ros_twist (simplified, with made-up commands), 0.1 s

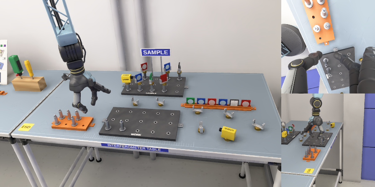R 678 -181 121, 6 -4 -100, 86 -51 7, 35, tips 0 -30 176, 30 118 163, 0 28 178, -30 118 163. Base. Camera -279 -472 737, 85 4 -52, -1 -100 -10

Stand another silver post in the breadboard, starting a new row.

twist: {linear: {x: 0.092, y: 0.197, z: -0.002}, angular: {x: 0.00, y: 0.00, z: 0.00}}
gripper: {position: 0.035}
thumb: {thumb_x: 0.000, thumb_y: 0.000, thumb_z: 0.000}
index: {index_x: 0.000, index_y: 0.000, index_z: 0.000}
middle: {middle_x: 0.000, middle_y: 0.000, middle_z: 0.000}
ring: {ring_x: 0.000, ring_y: -0.010, ring_z: 0.013}
cmd_vel: {linear: {x: 0.000, y: 0.000}, angular: {z: 0.00}}
